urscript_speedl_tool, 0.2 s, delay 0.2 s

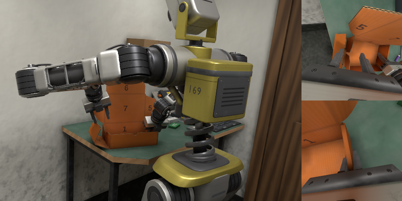R 32 435 1191, -21 84 50, 92 -1 39, 9. L -197 338 1092, 15 87 46, 89 -32 31, 50. Base. Camera 1257, 2 21 98, 100 -8 0

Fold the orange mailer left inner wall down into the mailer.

speedl(in_tool([0.000, 0.000, 0.000, 0.00, 0.00, 0.00]), a=5) # right
rq_move(236) # right
speedl(in_tool([0.023, -0.096, -0.050, -0.46, -0.37, -0.39]), a=5) # left
rq_move(139) # left
set_base([0.000, 0.000, 0.00])
